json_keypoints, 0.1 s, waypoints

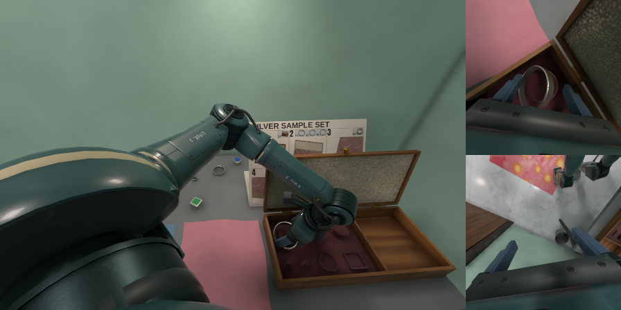R 276 -378 345, 0 0 -100, 0 100 0, 110. L 421 185 43, -5 41 -91, 99 10 0, 82. Base. Head 47 37. Camera 88 64 569, 54 59 -60, 74 -68 0
{"right": {"points": [276.3, -377.9, 465.0, 276.3, -442.8, 344.9, 276.3, -312.8, 345.0]}, "left": {"points": [426.5, 136.3, 153.0, 471.7, 190.3, 43.3, 370.4, 179.8, 43.7]}, "base": [0.0, 0.0, 0.000], "head": [0.829, 0.650]}

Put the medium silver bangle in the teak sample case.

{"right": {"points": [276.3, -377.9, 464.8, 276.3, -442.9, 344.7, 276.4, -312.9, 344.8]}, "left": {"points": [429.4, 136.4, 157.0, 474.6, 190.4, 47.2, 373.2, 179.9, 47.7]}, "base": [0.6, -0.2, -0.001], "head": [0.826, 0.649]}
